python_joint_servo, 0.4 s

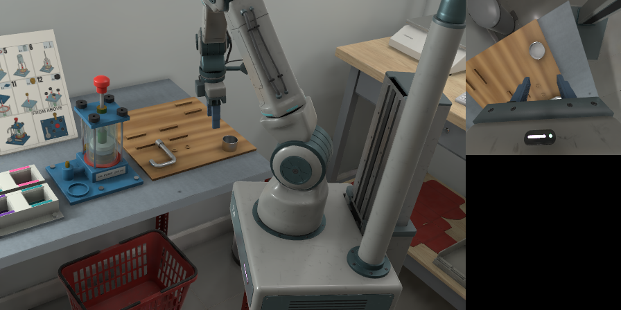R joints 26 29 -50 123 23 42 84, 195 -380 968, -11 -1 -99, -11 99 0, 55. Torso joints 555. Base. Camera 406 967 1750, -17 -82 -55, -99 13 12
arm.servo_j([0.448, 0.507, -0.870, 2.138, 0.410, 0.726, 1.459])
arm.gripper.move(0.055)
torso.move(0.555)
base.move(0.000, 0.000, 0.000)

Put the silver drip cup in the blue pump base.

arm.servo_j([0.653, 0.592, -0.775, 2.167, 0.483, 0.592, 1.259])
